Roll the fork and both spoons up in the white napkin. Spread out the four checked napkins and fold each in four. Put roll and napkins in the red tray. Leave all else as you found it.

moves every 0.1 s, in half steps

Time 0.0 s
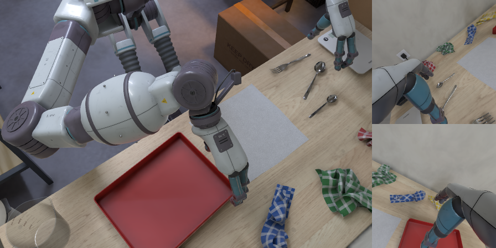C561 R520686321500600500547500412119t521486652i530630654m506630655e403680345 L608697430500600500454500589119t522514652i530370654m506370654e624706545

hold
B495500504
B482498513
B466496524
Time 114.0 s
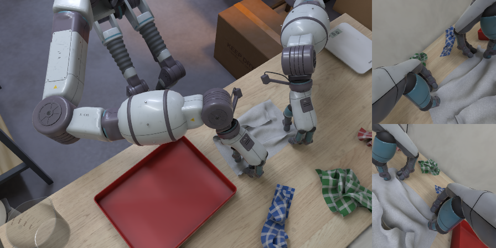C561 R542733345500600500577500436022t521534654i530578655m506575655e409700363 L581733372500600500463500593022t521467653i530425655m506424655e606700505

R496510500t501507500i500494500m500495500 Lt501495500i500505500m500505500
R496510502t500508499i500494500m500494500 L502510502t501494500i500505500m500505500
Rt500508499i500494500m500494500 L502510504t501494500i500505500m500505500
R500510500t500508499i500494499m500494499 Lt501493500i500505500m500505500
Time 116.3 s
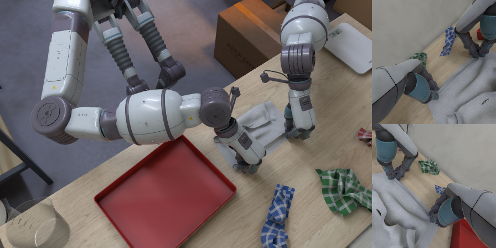C561 R541733346500600500577500436000t520549654i530563655m505559654e408700363 L581733373500600500463500593000t520453654i530437655m506440654e606700506

R500486500 L500486502
R500480504 L498480502
R500478504 L498478504
R497478506498500498500 L493478505498500498500
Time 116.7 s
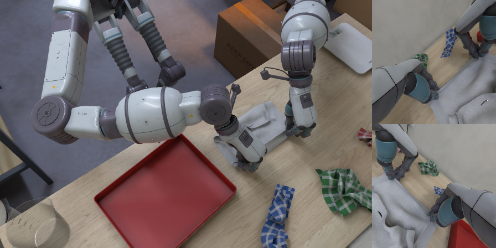C561 R541729346500600500577500436000t520554652i529561654m505558654e408698363 L581729374500600500463500593000t520453654i530437655m506440654e606698506

R495476508496500496500t505531485 L493478509496500498500
R491474513495500493500 L489476513492500497500
R488474517495500493500 L488474517490500495500
R486476519493500491500 L486474521488500495500
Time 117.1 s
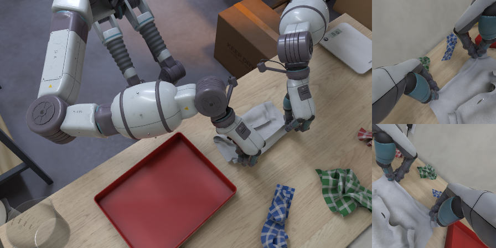C561 R540724348504600497577495436000t519554652i530562655m505559654e405698363 L579725375502600496463504593000t520453654i530437655m506440654e608698509

R484476519491502489500 L486476521488500495500
R484478523493500489500e470494501 L484480521488500495500e509496529
R484480523493500491500 L484482523488500495500
R482484522493500491500 L484484525488500495500
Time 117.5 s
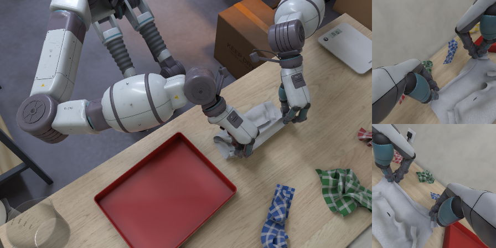C561 R537719353511599490576485436000t519554652i530562655m504559654e399697363 L576719380507599486463515592000t520453654i530437655m506440654e609697515

R482490524493500491500 L482490524490500497500
R479492526493500491500 L479492528490500497500
R477494530493500491500 L477494530488500495500
R475496532493500491500 L477494532488500495500
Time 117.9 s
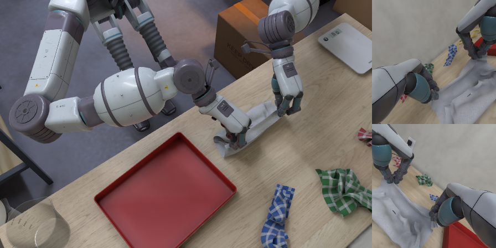C561 R533717358518597485574476437000t519554652i530562655m504559654e393698364 L572717386510597478464524590000t520453654i530437655m506440654e610699521

R477496530495500491500 L479494530490500497500e505502531
R482496524495500493500 L482498524492500497500e504498524
R486498519496500496500 L486500519
R493500511 L491500509498502500500
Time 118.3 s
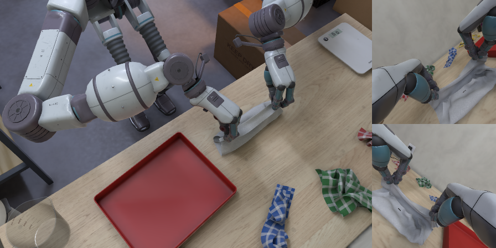C561 R529716364523595480573470438000t519554652i530562655m504559654e388700365 L568716391512595472464530588000t520453654i530437655m506440654e611699527

hold
L502502500500500500500
hold
hold
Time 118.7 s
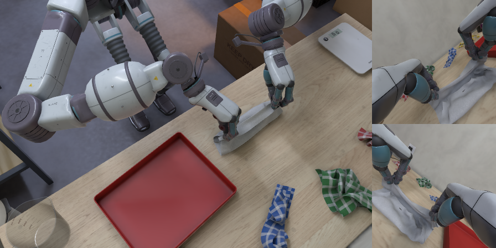C561 R529716364523595481573470438000t519554652i530562655m504559654e387700365 L568716391512595472465531588000t520453654i530437655m506440654e611699527

hold
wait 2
R495504506498500498500 L495502506498500500500
R491506513496500498500 L489504513496500498500
R486508519496500496500e482506504 L486508519494500497500
